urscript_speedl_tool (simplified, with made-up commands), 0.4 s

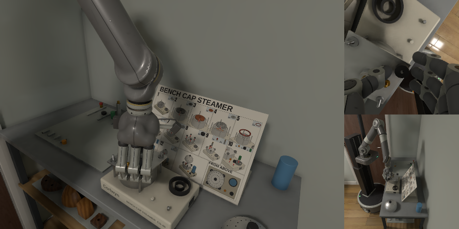R -64 398 448, -1 100 0, -9 0 -100, 35, tips 0 -30 176, 30 28 178, 0 28 178, -30 27 178. Base. Camera 1342, 3 45 89, 100 -7 0

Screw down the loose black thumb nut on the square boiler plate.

speedl(in_tool([0.002, 0.001, -0.014, -0.02, 0.01, -1.96]), a=5)
rq_move(196)
set_thumb([0.000, 0.000, 0.000])
set_index([0.000, 0.000, 0.000])
set_middle([0.000, 0.000, 0.000])
set_ring([0.000, 0.000, 0.000])
set_base([0.000, 0.000, 0.000])
